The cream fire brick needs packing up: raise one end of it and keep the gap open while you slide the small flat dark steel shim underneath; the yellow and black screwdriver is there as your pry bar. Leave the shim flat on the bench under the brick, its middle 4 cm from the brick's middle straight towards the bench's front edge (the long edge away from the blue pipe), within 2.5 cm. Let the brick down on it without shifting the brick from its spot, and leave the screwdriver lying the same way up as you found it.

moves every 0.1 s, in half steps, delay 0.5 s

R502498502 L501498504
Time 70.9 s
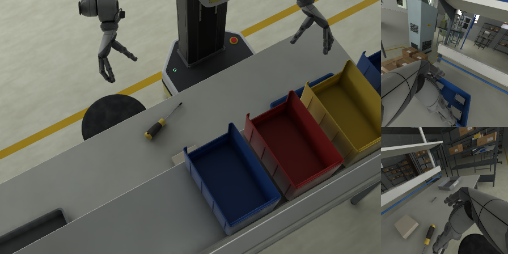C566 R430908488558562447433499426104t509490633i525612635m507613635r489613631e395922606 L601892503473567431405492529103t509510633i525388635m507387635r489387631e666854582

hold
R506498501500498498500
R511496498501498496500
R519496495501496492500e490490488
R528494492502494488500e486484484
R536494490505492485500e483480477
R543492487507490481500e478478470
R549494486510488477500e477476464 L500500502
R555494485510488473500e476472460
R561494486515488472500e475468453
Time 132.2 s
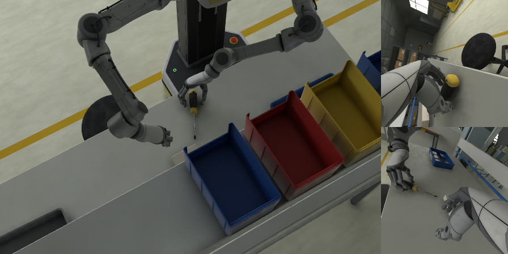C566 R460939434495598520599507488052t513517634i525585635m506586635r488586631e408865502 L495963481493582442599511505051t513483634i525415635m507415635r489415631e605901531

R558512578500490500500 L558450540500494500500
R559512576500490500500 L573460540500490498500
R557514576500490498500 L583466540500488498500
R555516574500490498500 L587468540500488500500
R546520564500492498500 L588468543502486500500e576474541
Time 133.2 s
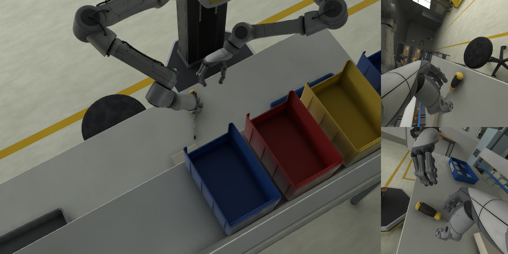C566 R489947470492598518600507505052t513517634i525585635m506586635r488586631e405862507 L516943495498581442599512513051t513483634i525415635m507415635r489415631e628887537

L532490517
R498498502 L513496506
L502498502502498500500
hold
hold
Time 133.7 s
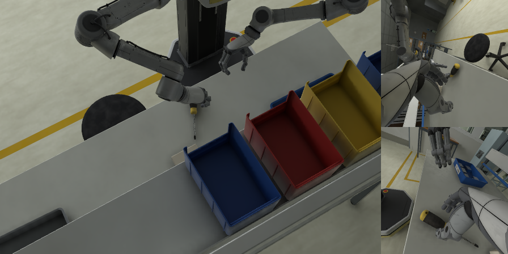C566 R496953479492598518600507507052t513517634i525585635m506586635r488586631e406865504 L538935505504581442597512523051t513483634i525415635m507415635r489415631e646881550

hold
hold
L502500502
R500500502 L502500500
hold
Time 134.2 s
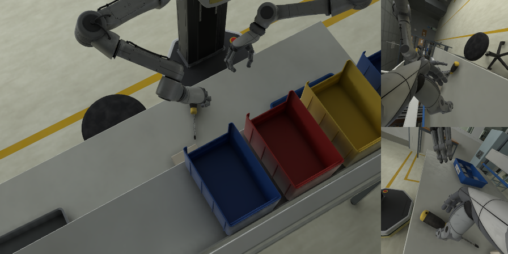C566 R495953479492598518600507507052t513517634i525585635m506586635r488586631e406865504 L542934507506582443596511526051t513483634i525415635m507415635r489415631e649879552

R500500502
hold
hold
R501502504t500503500i500497500m500497500r500497500
R501508504t500504500i500498500m500499500
R499516506t501511499i500495500m500498500
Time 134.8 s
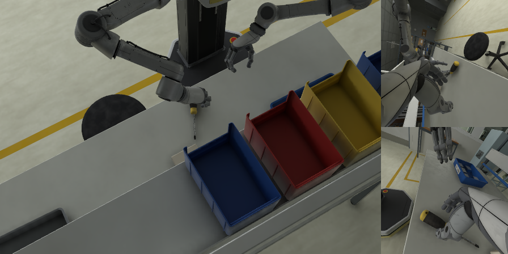C566 R495953478492598518600507507052t513517634i525585635m506586635r488586631e406865504 L542934506506582443596511526051t513483634i525415635m507415635r489415631e649879553

R499520506t500501500i500499500
R501522506m500498500e506510491
R501522506500502500500
R501524506
R499524508t500499500
R499518506
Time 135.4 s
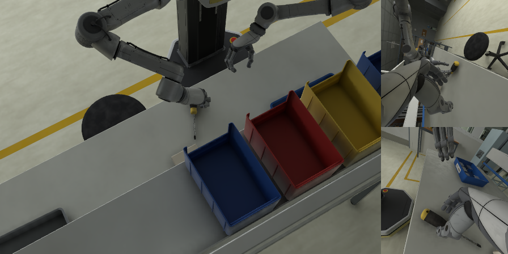C566 R495956479492598518600507507042t514524634i525581635m506583635r488583631e406866504 L542934506506582443596511526051t513483634i525415635m507415635r489415631e649879553

R499512506
hold
hold
hold
Rt500502500i500498500m500499501r500498500
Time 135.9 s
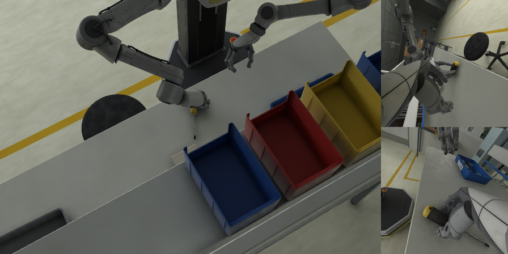C566 R495963480492598519600507506046t514520634i525582635m506582635r488583631e407869503 L542934506506582443596511526051t513483634i525415635m507415635r489415631e649879553

Rt501505500i500495500m500496500r500495500
Rt501505500
Rt501505500i500495500m500495500r500495500
Rt501504500i500495500m500496500r500495500
Rt501504500i500495500m500496501r500495500
Rt501504500i500495500m500496501r500495500
Rt500499500i500499500m500496501r500495500
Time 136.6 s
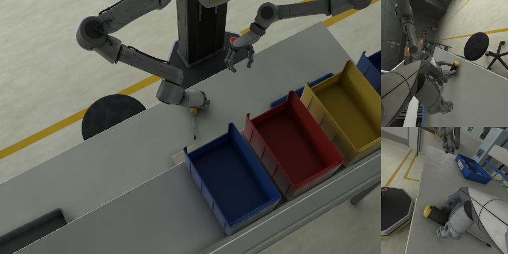C566 R495963480493598518600506506040t514523634i525578635m506579635r488579631e407870502 L542934506506582443596511526051t513483634i525415635m507415635r489415631e649879553

Rt500499500m500495500r500495500
Ri500501500m500495500r500495500
Rm500498500r500495500
R500500502t501514497i500493498m500498499r500499500
Rt503526493i499486496m500495498r500498499
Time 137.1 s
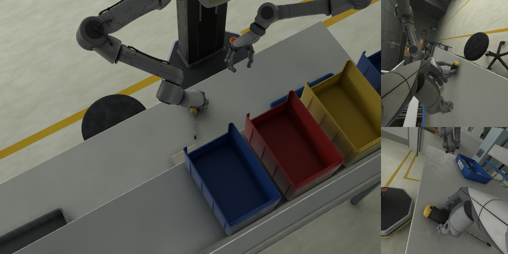C566 R495964480493598518600506506030t515527634i525573636m506574635r488572631e407870502 L542934506506582443596511526051t513483634i525415635m507415635r489415631e649879553

Rt504533489i498483495m500492497r500497499
Rt503531489i498483495r500495498
Rt503531489i498482495m500490497
Rt503531489i498482494
Rt503531489
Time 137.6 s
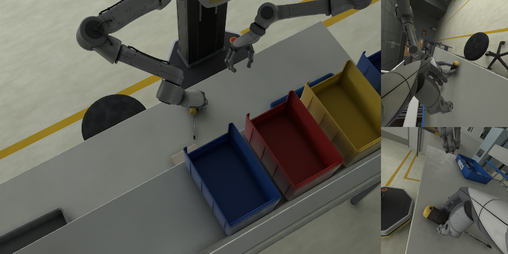C566 R495964480492598519600507506028t515527634i525572635m506570635r488567632e407870502 L542934506506582443596511526051t513483634i525415635m507415635r489415631e649879553

Rt503531488
Rt503532488
R502492502t503531489
R502484502t503531489
R502476502500496500500t502528490i499485495m499492497r500496499
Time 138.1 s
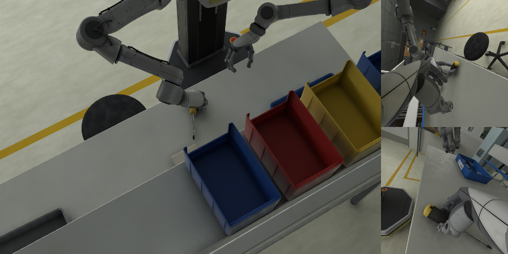C566 R495964480492598519600507506025t515529634i525571635m507570635r488567631e407870502 L542934506506582443596511526051t513483634i525415635m507415635r489415631e649879553

R500472500500488500500t502523493i499488496m499494497r500497499
R494474497498478500500t501523493
R490480496500468500500t502526492i498486496m500493497r501496499
R491482494500462500500t502529490i498484495m500492497
R493482495500460500500t503531489i498483495m500491497r500495498
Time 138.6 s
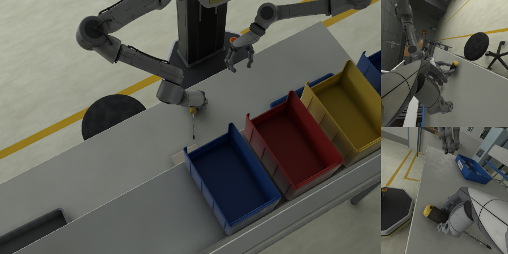C566 R495962480492598519600507507025t515529634i525571635m507569635r488566631e407869503 L542934506506582443596511526051t513483634i525415635m507415635r489415631e649879553

R491484494500460502500t503531489
R489484494500460502500t503531489
R491484494500460502500t502531489
R491484494500460502500t502531489
R487488494500460502500t502531489
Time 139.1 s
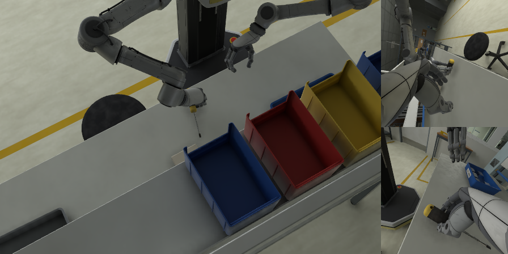C566 R493957479489598516595506531025t515529634i525571635m506570635r489567632e408869501 L542934506506582443596511526051t513483634i525415635m507415635r489415631e649879553

R485488493502460500500t502531489
R482492489502460500500t502531489e519510481
R476496486500460502500t502531489
R474498484498460502500t502531489i498483494
R474498486500460502500t502531489
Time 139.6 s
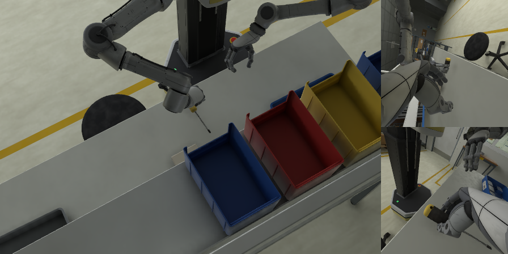C566 R490953476483598510578507562025t515529634i525571635m506569635r488566631e412872497 L542934506506582443596511526051t513483634i525415635m507415635r489415631e649879553

R472498483500460502500t502531489
R472498483500460502500t502532489
R472498483500462502500t502532489
R472498485500462502500t502532489
R472498485500460502500t502532489
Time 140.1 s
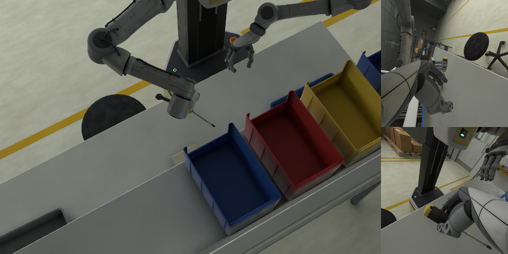C566 R483952472481598504549506587025t515529634i525571635m506569635r488566631e416875492 L542934506506582443596511526051t513483634i525415635m507415635r489415631e649879553

R472498485498460502500t502532489
R470500483498460502500t502532489
R467502480500460500500t502532489
R465506478500460500500t502532489
R461508477498460502500t502532489
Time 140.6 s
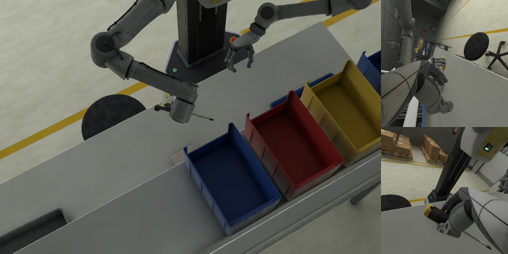C566 R477952467480598498519506598025t515528634i525571635m506569635r488566631e418877491 L542934506506582443596511526051t513483634i525415635m507415635r489415631e649879553

R459508477498460502500t502532489
R459508475498460502500t502532489e498500502
R459508475500462502500t502532489e498500502
R459508475500462502500t501532489e498500502
R457510475498460502500t501532489
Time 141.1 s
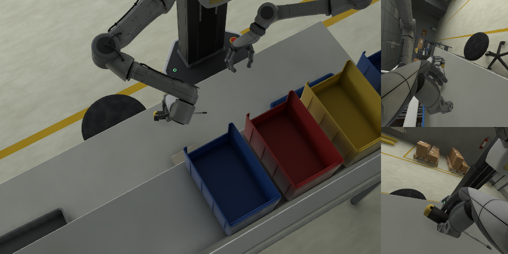C566 R468953462483598491483506598025t515528634i525571635m506569635r488566631e418878490 L542934506506582443596511526051t513483634i525415635m507415635r489415631e649879553

R457510475498460500500t501532489
R459510477498462500500t501532489
R465508478498466502500t501532489
R472512483498472502500t501532489
R480514489498482500500t501532489 L502498502
